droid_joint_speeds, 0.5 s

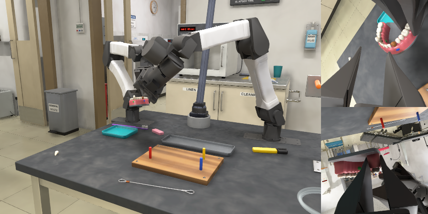R joints 59 -50 144 32 121 27, 239 -139 146, 79 32 -51, -32 94 10, 17. L joints 44 24 79 42 50 76, 299 -132 197, -13 -77 -63, -37 63 -68, 39. Camera 1102 282 348, -90 -38 -23, -39 92 0

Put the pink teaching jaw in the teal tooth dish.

[0.00, -0.22, 0.00, 0.18, -0.14, 0.16, 0.90, -0.01, -0.09, 0.21, -0.23, -0.14, -0.34, 0.32]
